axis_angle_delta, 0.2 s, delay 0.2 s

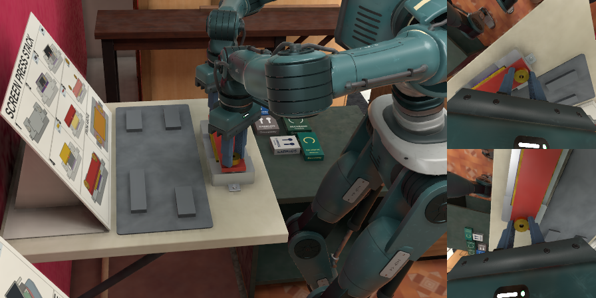R 376 -93 62, 0 0 -100, 87 49 0, 28. L 370 83 62, 0 0 -100, 71 70 0, 29. Base. Camera 529 1063 759, -12 -82 -57, -99 12 3

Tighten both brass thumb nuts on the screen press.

right position: 0.0 0.0 0.0; rotation: 0.00 0.00 -1.00 0.5; gripper: 4.4
left position: 0.0 0.0 0.0; rotation: -0.01 -0.02 -1.00 0.7; gripper: 4.4
base: 0.0 0.0 0.0
